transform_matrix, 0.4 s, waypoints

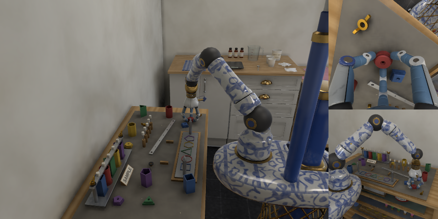R 372 -408 911, 1 0 -100, -1 100 0, 38, tips 0 -28 146, 23 13 146, -24 13 146. Base. Camera 253 993 1681, 18 -88 -45, -98 -18 -4
matrix: -1.000 -0.014 0.006 0.372 -0.014 1.000 -0.004 -0.408 -0.006 -0.005 -1.000 0.911; gripper: 0.038; thumb: 0.000 -0.028 0.146; index: 0.023 0.013 0.146; middle: -0.024 0.013 0.146
base: 0.000 0.000 0.000

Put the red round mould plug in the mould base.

matrix: -1.000 -0.014 0.007 0.371 -0.014 1.000 -0.004 -0.401 -0.006 -0.005 -1.000 0.989; gripper: 0.024; thumb: 0.000 -0.017 0.142; index: 0.009 0.006 0.140; middle: -0.011 0.006 0.140
